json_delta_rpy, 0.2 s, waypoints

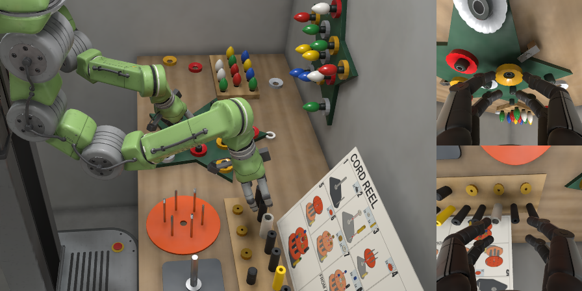R 541 -270 971, 34 0 -94, 0 100 0, 61, tips 18 -38 147, 18 38 147, -18 38 147, -18 -38 146. L 379 81 897, 34 34 -88, -71 71 0, 42, tips 18 29 147, 18 -30 147, -18 -20 145, -18 20 145. Base. Camera 292 -1079 1879, 13 73 -67, 99 -12 6

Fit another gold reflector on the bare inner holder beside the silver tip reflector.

{"right": {"position": {"x": 0.4, "y": -0.3, "z": -0.3}, "thumb": {"thumb_x": 0.0, "thumb_y": -0.3, "thumb_z": 0.2}, "index": {"index_x": 0.0, "index_y": -0.1, "index_z": 0.1}, "middle": {"middle_x": 0.0, "middle_y": 0.3, "middle_z": 0.0}, "ring": {"ring_x": 0.0, "ring_y": -0.3, "ring_z": 0.0}}, "left": {"position": {"x": -0.2, "y": -0.1, "z": -13.2}, "rotation": {"roll": -0.1, "pitch": 0.0, "yaw": 0.0}, "grip": 0.21, "thumb": {"thumb_x": 0.0, "thumb_y": -7.2, "thumb_z": -1.4}, "index": {"index_x": 0.0, "index_y": 9.3, "index_z": -1.8}, "middle": {"middle_x": 0.0, "middle_y": -0.7, "middle_z": 0.2}, "ring": {"ring_x": 0.0, "ring_y": 0.2, "ring_z": 0.3}}, "base": {"forward": 0.7, "left": 0.0, "turn_left": 0.0}}
